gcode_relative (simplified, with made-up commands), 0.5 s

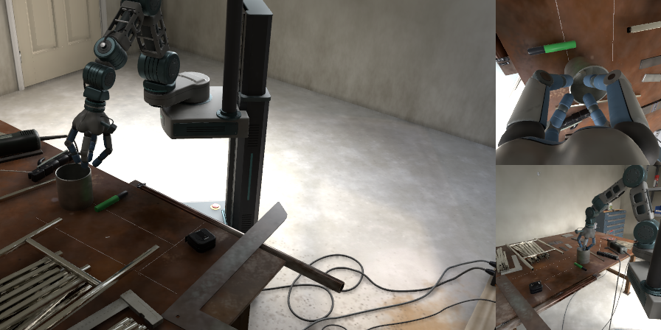R 411 429 144, 19 16 -97, 97 -16 17, 33, tips 0 -26 158, 26 0 158, 0 26 157, -26 0 157. Camera 235 1926 1002, -18 -84 -50, -98 17 7

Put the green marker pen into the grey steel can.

G91 G1 X-59.6 Y-15.2 Z-17.5 A7.7 B-10.3 C3.1 S40.5
M100 (thumb) 0.0 -3.2 0.0
M100 (index) 2.8 0.0 0.0
M100 (middle) 0.0 3.0 0.0
M100 (ring) -3.0 0.0 0.0
